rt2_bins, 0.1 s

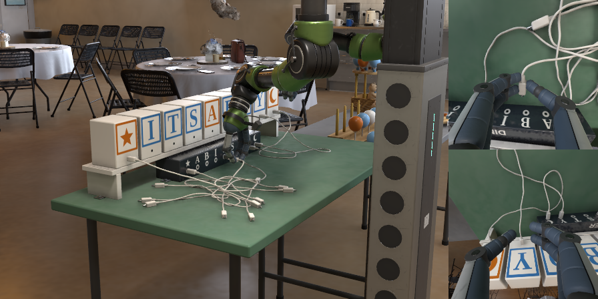R 381 -299 992, 26 1 -97, 0 100 0, 22, tips 0 -20 146, 12 19 146, -12 19 147. L 365 97 860, 6 -10 -99, 13 99 -9, 6, tips 0 12 145, 12 -10 147, -12 -13 147. Base. Camera -579 1659 1328, 52 -82 -24, -85 -53 -1

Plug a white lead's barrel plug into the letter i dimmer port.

0 128 128 128 128 128 128 212 128 128 128 128 128 128 128 128 128 138 120 124 127 128 131 255 128 128 128 128 128 128 128 128 128 128 128 128
